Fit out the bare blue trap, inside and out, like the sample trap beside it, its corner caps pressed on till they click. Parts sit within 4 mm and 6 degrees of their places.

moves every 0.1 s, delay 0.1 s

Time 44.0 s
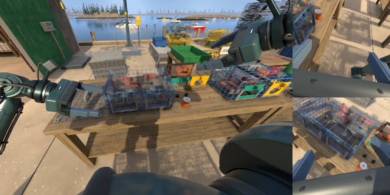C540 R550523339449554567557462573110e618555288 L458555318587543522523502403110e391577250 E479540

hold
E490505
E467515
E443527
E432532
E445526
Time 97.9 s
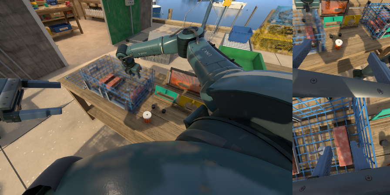C548 R484598393522591536586500449036e539529348 L433551304577543547551502414110e389574219 E462548

R544479481498501501500
R552488477497501501500
R555496476
R556502475498500501500
R557506475497500501500
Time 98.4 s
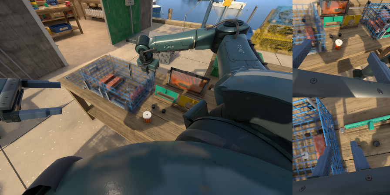C548 R510589381520592533586500448036e567524343 L433551304577543547551502414110e389574219 E462548

R557509475497501501500
R556512475
R555513475498500500500
R555514476497500501500
R555515476497501501500
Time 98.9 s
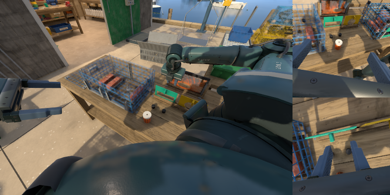C548 R541594367517594529585500448036e597532325 L433551304577543547551502414110e389574219 E462548

R554517476498501501500e534517444
R552518476498500501500e528519441
R545520479498500501500
R538521483
R525519489
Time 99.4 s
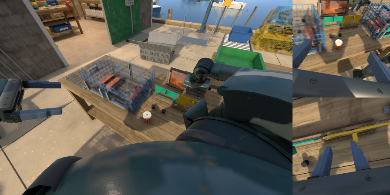C548 R568605355515596525585500447036e615541294 L433552304577543547551502414110e389574219 E462548

R513516494499500500500
R505510498
hold
R500500500
hold
R500502500
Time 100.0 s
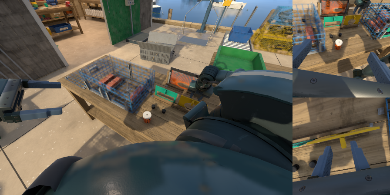C548 R573610353515596524585500448036e617541287 L433552304577543547551502414110e389574219 E462548

R502512501
R504523502e498502506
R503527501
R501525501
R501520500e497492513
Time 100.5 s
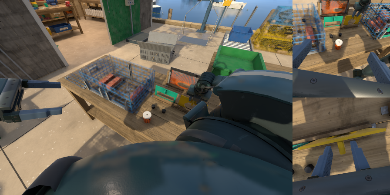C548 R575620353515596524585500447036e616541290 L433551304577543547551502414110e389574219 E462548

R500514500
R500507500
hold
hold
R500500500500500500464
hold
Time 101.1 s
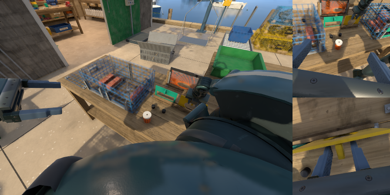C548 R575625353515596524585500447036e616539294 L433551304577543547551502414110e389574219 E462548

hold
hold
hold
hold
hold
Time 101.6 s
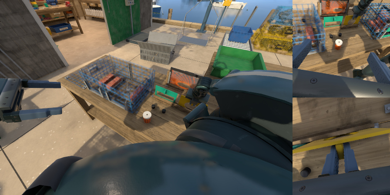C548 R575625353515596524585500447012e616539294 L433551304577543547551502414110e389574219 E462548

hold
R500488500
R500475500
R500462500
R499451500e504500484
R496446500e502503489
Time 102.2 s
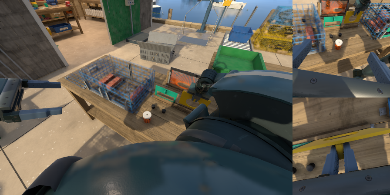C548 R575612353515596524585500447012e617538289 L433551304577543547551502414110e389574219 E462548

R491446501e500502499
R483449501e496500513
R474452502e494500524
R464459502
R458465503
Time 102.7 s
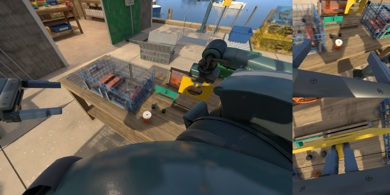C548 R566584354515596525585500447012e616539292 L433551304577543547551502414110e389574219 E462548

R452471503
R449476502499500501500
R447481502
R446485503
R445489503
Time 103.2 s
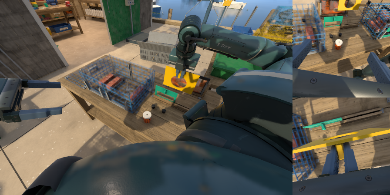C548 R538570355515596524585499447012e603532318 L433551304577543547551502414110e389574219 E462548

R445492502
R444494502e453482534
R444495502e448484530
R444496503500499500500e448488525
R444499502499499501500e446491520
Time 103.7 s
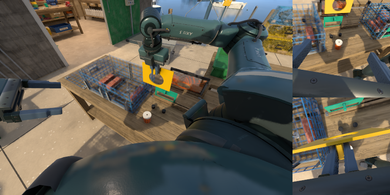C548 R508567356516596524585499447012e577524339 L433552304577543547551502414110e389574219 E462548

R444498502e447491515
R444499502
R445501502
R445502503
R445504503
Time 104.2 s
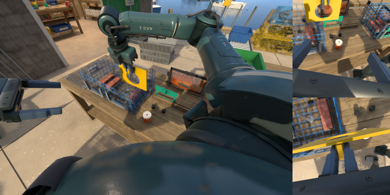C548 R477566357515596523585499448012e547520347 L433551304577543547551502414110e389574219 E462548

R445506503
R447510502500499500500
R452515502
R465521503500500501500
R479526502
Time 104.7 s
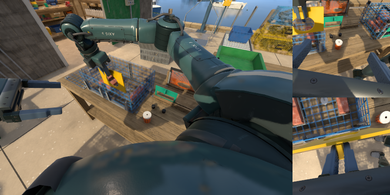C548 R449572358515596522585498448012e517521343 L433551304577543547551502414110e389574219 E462548

R492533502
R499538501
R501532501
R500521501
R500511500
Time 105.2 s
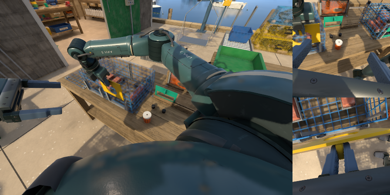C548 R445589358514596522585499448012e512530342 L433551304577543547551502414110e389574219 E462548

hold
hold
hold
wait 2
R501501502
R502502504
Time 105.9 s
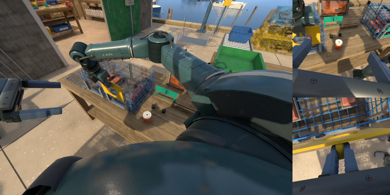C548 R445591358514596522585499448012e512531342 L433551304577543547551502414110e389574219 E462548

R503503504
R502504503
R501504503501500500500
R501504503
R501505501
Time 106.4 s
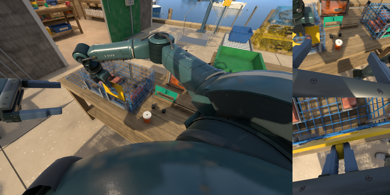C548 R446593360514596523585500448012e513532342 L433551304577543547551502414110e389574219 E462548

R501506500
R500505500
R500503500
hold
hold
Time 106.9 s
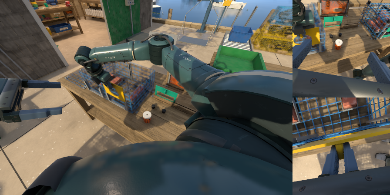C548 R446596361514596523585500448012e513533342 L433551304577543547551502414110e389574219 E462548

hold
R500511500
R500522500
R500528500
R500528500
R500527500
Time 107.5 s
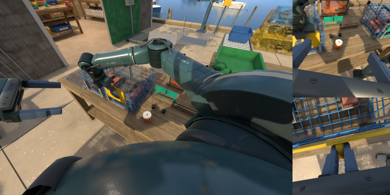C548 R446604361514596523585500448012e512537342 L433551304577543547551502414110e389574219 E462548

R500525500
R500520500
R500514500
R500507499
R500502500
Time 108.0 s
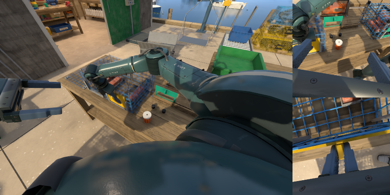C548 R446616361514596523585500448012e511544341 L433551304577543547551502414110e389574219 E462548

hold
hold
R500500500500500500517
hold
hold
hold
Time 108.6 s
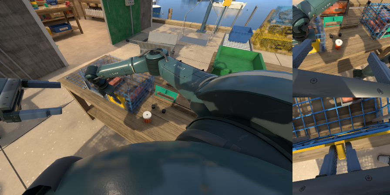C548 R446616361514596523585500448022e511544341 L433551304577543547551502414110e389574219 E462548

hold
hold
hold
R500489500
R500476500
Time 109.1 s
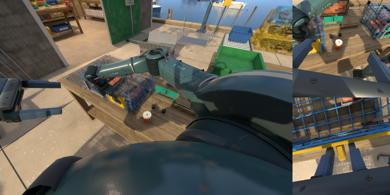C548 R446616361514596523585500448029e511544341 L433551304577543547551502414110e389574219 E462548

R502462499500499500500e505477505
R506454498500497500540
R514455495500492500540
R522464492500487499540
R531475490501483499540
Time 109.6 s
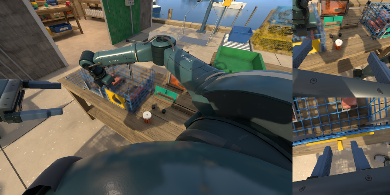C548 R449597359513596524588500453042e517533344 L433552304577543547551502414110e389574218 E462548

R538486487501479499534
R542498485501476499500
R543506484502475499500
R544512483502475499500
R544517483501475500500
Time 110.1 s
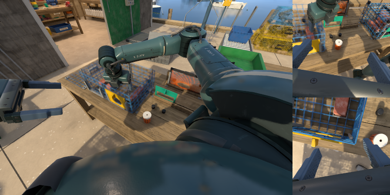C548 R470591352503595530600500492085e542529348 L433552304577543547551502414110e389574218 E462548

R544523483501475500500
R543529483501476500500
R539536484501478500500
R533542487501481500500e537512484
R523543490501487500500e521510490
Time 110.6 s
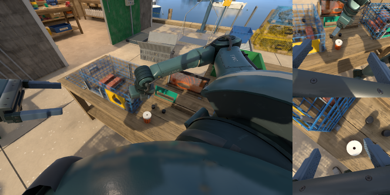C548 R493605343488595530593500538085e572535342 L433552304577543547551502414110e389574218 E462548

R514539494500492500500
R507530497500496500500
R503521499
R500511500
hold
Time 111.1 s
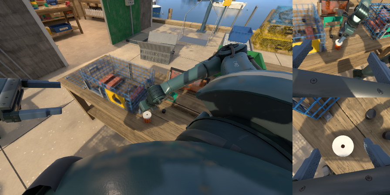C548 R501623340483594529586500551085e577540339 L433551304577543547551502414110e389574219 E462548

hold
hold
R500509500
R500518500
R500524500
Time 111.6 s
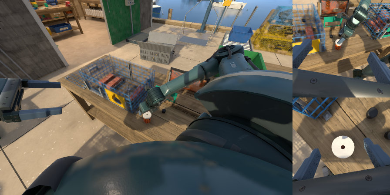C548 R501626340483594529586500551085e576541340 L433551304577543547551502414110e389574219 E462548

R500524500
R500522500
R500518500e491507502
R500513500e493504502
R499509500
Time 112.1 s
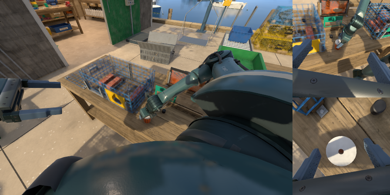C548 R501638340483594529586500550085e572546341 L433551304577543547551502414110e389574219 E462548

R500505500
hold
hold
R500500500500500500466
hold
hold
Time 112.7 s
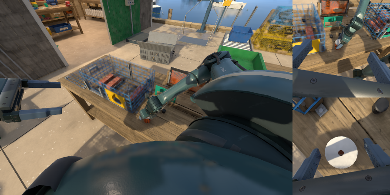C548 R501640340483594529586500551082e571547341 L433551304577543547551502414110e389574219 E462548

hold
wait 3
R500500499500500500495
hold
R500500500
hold
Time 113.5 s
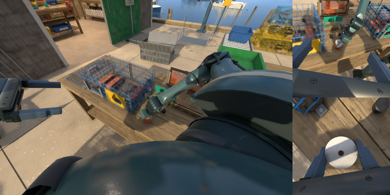C548 R501640340483594529586500551054e571547341 L433551304577543547551502414110e389574219 E462548

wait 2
R500488500
R500473501
R499458502
R497447504e515478496
R495441507e512474497
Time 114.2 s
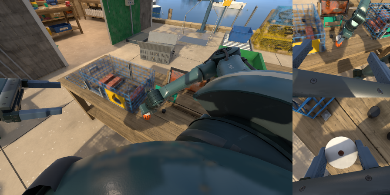C548 R500626340483594529586500551054e575543340 L433551304577543547551502414110e389574219 E462548

R493439511
R490440516
R487443522
R483450529
R479456535
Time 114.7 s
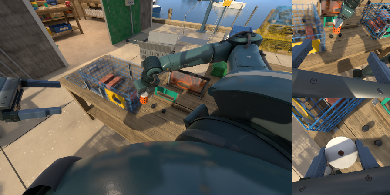C548 R495593349483594529586500551054e579530339 L433551304577543547551502414110e389574219 E462548

R475465541e477485510
R473474546e472487511
R471484550e468490511
R469492552
R468498554
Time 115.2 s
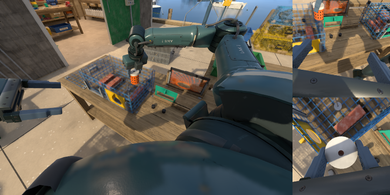C548 R480579374484595528586500551054e565524344 L433551304577543547551502414110e389574219 E462548

R469504554
R471513551
R473521546
R480530535
R488535522
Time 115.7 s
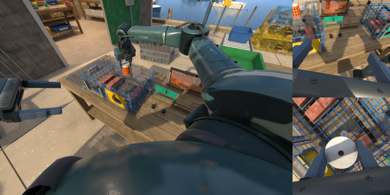C548 R464585401483595528586500551054e541527348 L433551304577543547551502414110e389574219 E462548

R495531511
R499524504
R501513501
R501505500
hold
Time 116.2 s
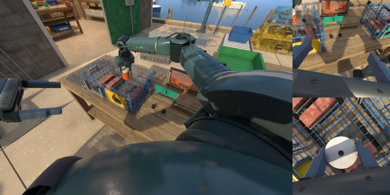C548 R462597405483594529586500551054e533534347 L433551304577543547551502414110e389574219 E462548

hold
hold
R500502500
R500504501500499500500
R500505501
R500506500
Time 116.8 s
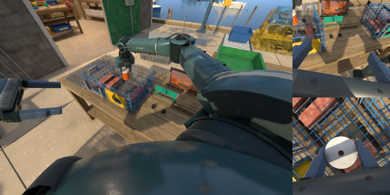C548 R462598405483594529586500551054e533535347 L433551304577543547551502414110e389574219 E462548

R500506499
R500505500
R500505500
R500505500
R500505500
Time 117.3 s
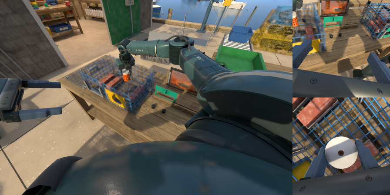C548 R462602405483594529586500551054e532536347 L433551304577543547551502414110e389574219 E462548

R500505500
R500505500
hold
hold
hold
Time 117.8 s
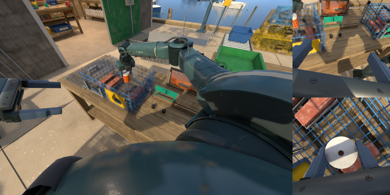C548 R462604405483594529586500551054e532537347 L433551304577543547551502414110e389574219 E462548

R500511500
R500522500
R500528500
R500529500
R501528499
